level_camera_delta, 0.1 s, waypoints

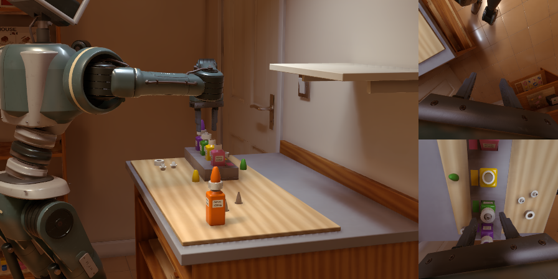R -9 314 1938, 0 100 1, -89 0 -46, 48. L -466 254 2095, 1 100 1, -92 0 40, 52. Base. Camera 1320, 0 18 98, 100 0 0

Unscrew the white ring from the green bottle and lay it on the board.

R500505500500506500500 L500500500 B499500500
